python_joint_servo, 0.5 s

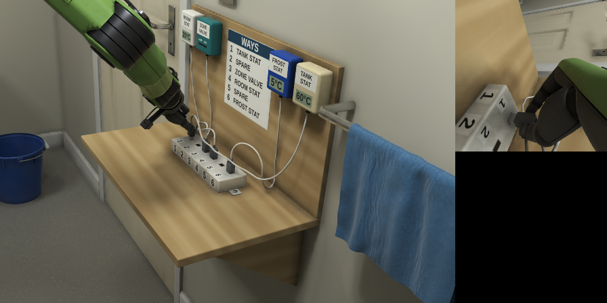R joints -26 49 79 -9 -1, 366 -557 67, 27 -63 -73, 91 42 -4, 5, tips 15 33 124, 15 61 125, 7 45 63, -10 43 57. Torso joints 839. Camera -921 -513 621, 90 -10 -43, -9 -99 6
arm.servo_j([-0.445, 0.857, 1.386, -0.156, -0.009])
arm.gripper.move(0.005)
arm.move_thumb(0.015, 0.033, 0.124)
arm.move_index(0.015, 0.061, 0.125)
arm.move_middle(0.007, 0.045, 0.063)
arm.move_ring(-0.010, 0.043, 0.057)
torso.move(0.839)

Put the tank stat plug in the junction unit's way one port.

arm.servo_j([-0.438, 0.844, 1.351, -0.126, 0.025])
arm.gripper.move(0.000)
arm.move_thumb(0.020, 0.070, 0.105)
arm.move_index(0.022, 0.026, 0.106)
arm.move_middle(0.006, 0.045, 0.063)
arm.move_ring(-0.010, 0.043, 0.056)
